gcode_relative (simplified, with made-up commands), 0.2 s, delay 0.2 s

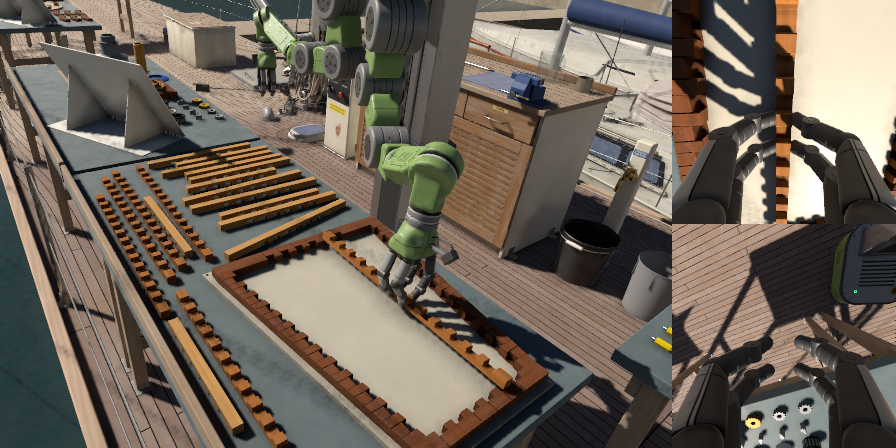R 217 -600 88, 0 0 -100, 0 100 0, 23, tips 18 -19 146, 18 19 146, -18 19 146, -18 -19 146. L 160 566 48, 13 6 -99, 94 32 14, 11, tips 18 13 145, 18 -14 146, -18 -14 146, -18 13 145. Base. Camera 531 1203 633, -28 -80 -52, -95 29 7

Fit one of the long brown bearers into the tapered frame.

T1 G91 G1 X0.0 Y0.0 Z0.0 A0.0 B0.0 C0.0 S22.6
T2 G91 G1 X0.7 Y-2.4 Z-2.1 A-0.3 B0.0 C0.0 S0.0
